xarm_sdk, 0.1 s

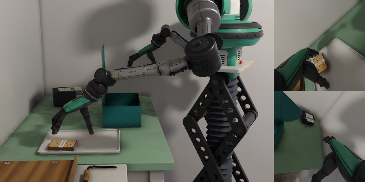R 404 -109 174, 1 -1 -100, 100 9 1, 96, tips 15 -36 106, 21 130 107, 4 130 109, -13 131 105, -31 125 83. L 343 545 57, 4 4 -100, -88 -47 -5, 96, tips 15 13 123, 21 -107 124, 4 -108 124, -13 -108 121, -27 -103 103. Base. Camera -393 1464 460, 46 -86 -22, -88 -47 0
right.set_servo_cartesian([404.0, -109.0, 174.2, 179.5, 0.5, 95.2])
right.set_gripper_position(850)
right.move_thumb(15.1, -36.2, 106.1)
right.move_index(21.1, 129.5, 106.9)
right.move_middle(3.8, 130.0, 108.6)
right.move_ring(-12.7, 130.9, 104.5)
right.move_little(-31.0, 125.0, 83.3)
left.set_servo_cartesian([343.3, 545.1, 56.8, -177.1, 1.0, -62.0])
left.set_gripper_position(850)
left.move_thumb(14.9, 13.3, 122.6)
left.move_index(21.2, -106.9, 123.7)
left.move_middle(3.6, -107.8, 124.5)
left.move_ring(-12.5, -108.3, 120.9)
left.move_little(-27.5, -102.8, 103.0)
base.move(0.0, 0.0, 0.0)

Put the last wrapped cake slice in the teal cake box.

right.set_servo_cartesian([404.4, -109.4, 173.5, 179.5, 0.5, 95.2])
right.move_thumb(15.0, -36.3, 106.0)
right.move_index(21.0, 129.5, 106.8)
right.move_middle(3.9, 129.4, 108.9)
right.move_ring(-12.6, 130.3, 105.0)
right.move_little(-31.0, 125.5, 83.6)
left.set_servo_cartesian([363.6, 577.3, 52.1, -179.2, -0.2, -62.7])
left.move_thumb(15.0, 14.0, 122.3)
left.move_index(21.2, -106.3, 123.5)
left.move_middle(3.7, -107.7, 124.1)
left.move_ring(-12.5, -108.1, 120.7)
left.move_little(-27.7, -104.7, 101.8)
